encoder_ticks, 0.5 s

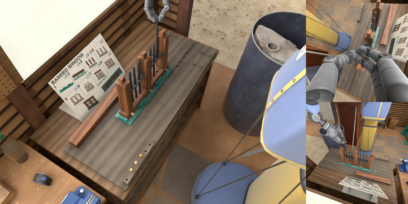R joints 105 53 -116 93 -69 41 129, 730 -325 463, -28 47 -84, 96 12 -25, 0, tips 0 -9 176, 15 14 178, -15 1 174. Torso joints 936. Base. Camera 345 605 1239, 22 -51 -83, -91 -41 0
3245,2647,726,3107,1261,2512,3518,0,0,-9,176,15,14,178,-15,1,174,936,0,0,2048

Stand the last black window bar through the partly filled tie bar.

3225,2645,712,3103,1290,2500,3516,0,0,9,167,15,-13,164,-15,-8,169,936,0,0,2048
